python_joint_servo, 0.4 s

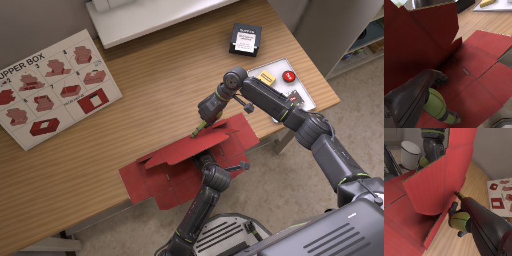R joints 53 19 -50 61 78 -82 -73, 526 -102 842, 1 -9 -100, -16 98 -9, 0, tips 29 83 80, 29 145 95, 6 40 64, -10 38 59, -13 28 93. L joints 15 6 -52 106 -9 -87 46, 389 -17 800, -5 1 -100, -99 11 5, 87, tips 15 5 124, 21 -98 125, 4 -97 126, -13 -99 121, -28 -99 105. Torso joints 464. Base. Camera 148 166 1885, 34 -17 -92, -42 -91 1
right.servo_j([0.918, 0.336, -0.864, 1.060, 1.358, -1.432, -1.271])
right.gripper.move(0.000)
right.move_thumb(0.029, 0.083, 0.080)
right.move_index(0.029, 0.145, 0.095)
right.move_middle(0.006, 0.040, 0.064)
right.move_ring(-0.010, 0.038, 0.059)
right.move_little(-0.013, 0.028, 0.093)
left.servo_j([0.263, 0.106, -0.901, 1.843, -0.158, -1.510, 0.795])
left.gripper.move(0.087)
left.move_thumb(0.015, 0.005, 0.124)
left.move_index(0.021, -0.098, 0.125)
left.move_middle(0.004, -0.097, 0.126)
left.move_ring(-0.013, -0.099, 0.121)
left.move_little(-0.028, -0.099, 0.105)
torso.move(0.464)
base.move(0.000, 0.000, 0.000)

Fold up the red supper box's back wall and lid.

right.servo_j([0.879, 0.353, -0.912, 1.133, 1.279, -1.407, -1.202])
right.move_index(0.025, 0.144, 0.096)
right.move_little(-0.012, 0.028, 0.092)
left.servo_j([0.268, 0.102, -0.887, 1.797, -0.110, -1.506, 0.778])
left.gripper.move(0.094)
left.move_thumb(0.015, 0.006, 0.124)
left.move_middle(0.006, -0.111, 0.126)
